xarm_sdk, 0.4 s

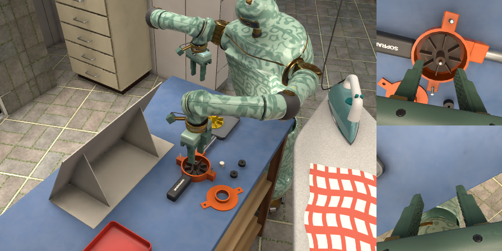R 402 -105 913, 1 0 -100, 3 -100 0, 48. L 693 249 901, 0 1 -100, -94 -34 -1, 45. Base. Camera 1200 868 1722, -46 -60 -66, -79 61 0
right.set_servo_cartesian([402.3, -105.4, 912.5, -179.9, -0.7, 1.7])
right.set_gripper_position(368)
left.set_servo_cartesian([693.3, 248.7, 900.9, -179.7, 0.3, -70.3])
left.set_gripper_position(345)
base.move(0.0, 0.0, 0.0)

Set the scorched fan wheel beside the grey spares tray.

left.set_servo_cartesian([693.1, 248.3, 872.6, -179.6, 0.3, -70.4])
left.set_gripper_position(263)
base.move(0.0, 0.2, 0.0)
